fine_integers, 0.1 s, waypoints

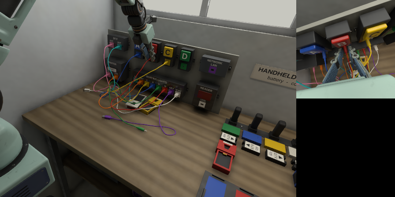R 742 46 1033, 56 0 -83, 0 -100 0, 22. Base. Camera -10 -394 1307, 75 42 -52, 53 -84 8
74183,4562,103341,29977,45,9271,2214,0,0,0

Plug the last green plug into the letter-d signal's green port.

72274,4344,104712,29983,35,9243,2216,13,5,1
